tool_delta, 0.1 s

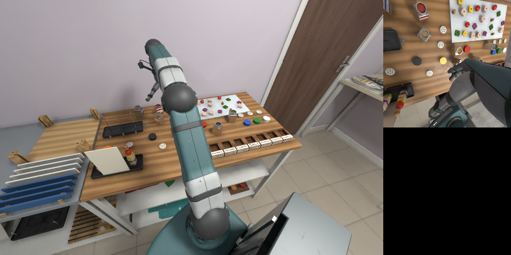R -165 403 586, -29 65 -70, 58 70 41, 92, tips 15 -12 123, 19 106 124, 4 85 123. Base. Head -42 44. Camera 1521, 0 69 72, 100 0 0

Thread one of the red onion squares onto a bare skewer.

R500500500500500500479t500500500i496500500m502458457 B500500500
